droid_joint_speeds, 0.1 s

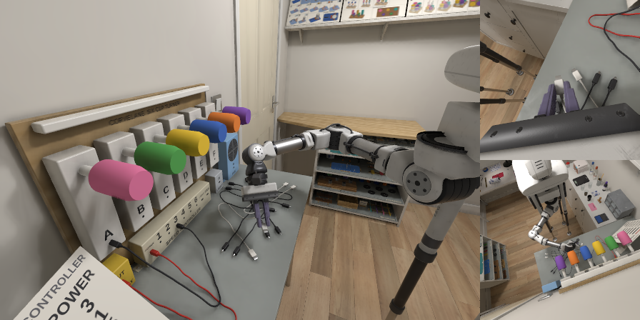R joints 56 89 -91 107 125 -79 -75, 649 94 916, -33 51 -79, 84 54 0, 16. Torso joints 625. Base. Camera 503 604 1391, 36 -83 -43, -92 -39 -2

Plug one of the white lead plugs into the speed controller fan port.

[0.34, 0.21, 0.24, 0.23, -0.03, 0.43, 0.97, 1.00, -0.016, 0.000, 0.000, 0.00]
